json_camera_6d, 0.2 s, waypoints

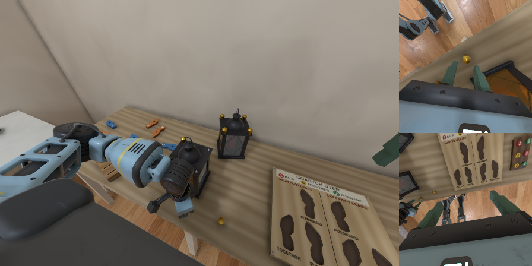R 381 59 219, 0 76 65, 92 25 -30, 110. L -61 275 493, -1 77 64, -38 -60 71, 38. Base. Head 23 40. Camera 593, 0 -76 -65
{"right": {"position": [0.381, 0.059, 0.219], "rotation": [0.391, -0.597, 0.701, 0.921, 0.253, -0.297], "gripper": 0.110}, "left": {"position": [-0.061, 0.275, 0.493], "rotation": [-0.924, 0.238, -0.298, -0.382, -0.596, 0.706], "gripper": 0.038}, "base": [0.000, 0.000, 0.000], "head": [0.400, 0.705]}

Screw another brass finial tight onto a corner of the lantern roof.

{"right": {"position": [0.380, 0.060, 0.219], "rotation": [0.391, -0.596, 0.702, 0.921, 0.253, -0.298], "gripper": 0.110}, "left": {"position": [-0.062, 0.281, 0.498], "rotation": [-0.924, 0.240, -0.298, -0.383, -0.595, 0.707], "gripper": 0.038}, "base": [0.000, 0.000, 0.000], "head": [0.400, 0.704]}
